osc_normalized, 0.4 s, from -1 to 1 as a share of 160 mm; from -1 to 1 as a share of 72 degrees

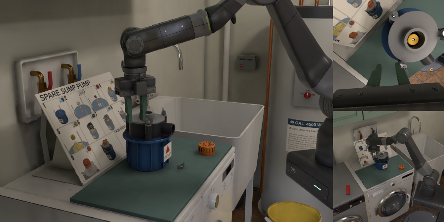R 657 -154 195, 0 0 -100, -97 -24 0, 32. Camera 855 975 530, -24 -93 -27, -97 25 -1

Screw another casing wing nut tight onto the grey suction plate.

[-0.093, -0.088, -0.001, 0.000, -0.001, 0.077, 0.42]
